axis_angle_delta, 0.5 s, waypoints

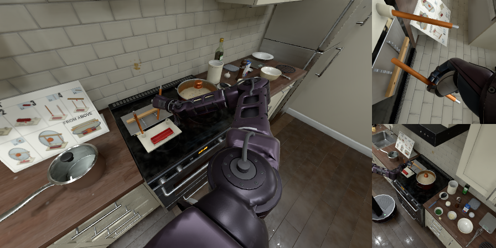R 537 -396 163, 69 -56 -47, 71 66 26, 7, tips 12 29 104, 20 48 105, 5 49 105, -9 35 47, -18 35 43. Base. Camera 99 -66 578, 41 -53 -74, -79 -61 0

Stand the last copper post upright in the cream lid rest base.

position: -2.8 -0.6 1.2; rotation: -0.85 -0.25 0.46 21.5; gripper: 0.0; thumb: 0.2 1.5 -0.5; index: -0.2 -0.7 -0.2; middle: 0.0 -0.6 -0.2; ring: 0.0 0.0 0.0; little: 0.0 0.0 0.0
base: 0.0 0.0 0.0
